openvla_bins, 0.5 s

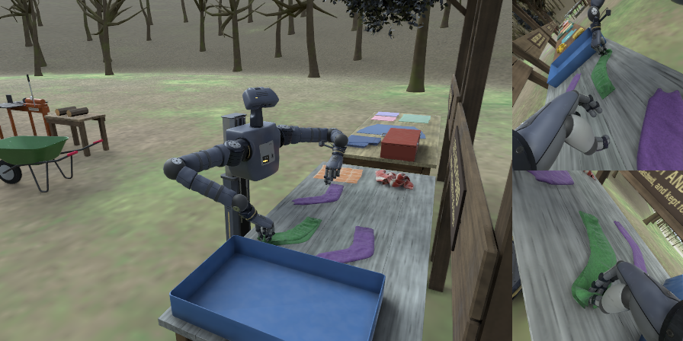R 39 303 1507, 5 94 34, 98 -10 15, 0, tips 15 37 125, 25 51 125, 7 53 124, -10 41 57, -22 42 51. L 388 54 1776, 1 94 33, 50 -29 82, 44, tips 15 -17 124, 24 -76 125, 6 -76 125, -10 -40 66, -22 -39 60. Base. Camera 1616, -2 -94 -34

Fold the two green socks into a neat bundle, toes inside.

144 94 126 128 115 123 0 128 128 128 128 128 128 128 128 128 128 129 127 128 128 128 128 128 128 128 128 128 118 128 128 128 128 128 128 128 128 128 128 128 128 128 128 128 128 128 128
